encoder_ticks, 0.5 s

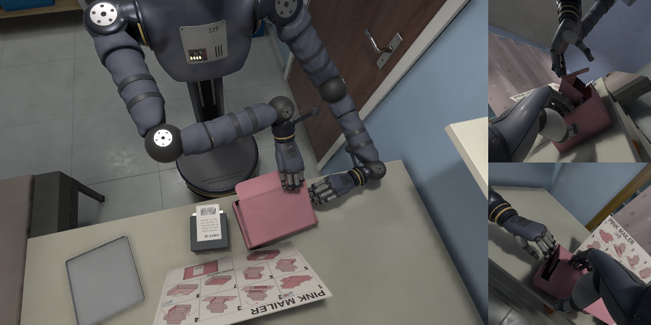R joints 77 -8 -95 91 35 -92 96, 467 174 981, 9 0 -100, 99 8 9, 78, tips 15 1 125, 21 94 125, 4 94 125, -12 94 122, -28 95 107. L joints 32 34 -21 48 124 -92 -105, 532 252 891, 9 -73 -68, -6 68 -73, 24, tips 15 -27 124, 21 -67 125, 4 -66 125, -12 -67 121, -27 -69 109. Torso joints 758. Base. Camera 699 -70 1739, -37 14 -92, 27 96 4
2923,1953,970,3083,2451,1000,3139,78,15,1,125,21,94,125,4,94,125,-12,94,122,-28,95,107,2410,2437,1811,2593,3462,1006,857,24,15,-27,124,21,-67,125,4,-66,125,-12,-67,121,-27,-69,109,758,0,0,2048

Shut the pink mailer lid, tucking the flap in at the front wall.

2844,1952,935,3101,2228,968,3161,78,15,0,125,21,93,125,5,93,125,-13,95,122,-27,95,107,2413,2434,1804,2581,3450,1010,856,9,15,-27,124,20,-63,124,4,-57,122,-12,-68,121,-27,-70,109,757,0,0,2048
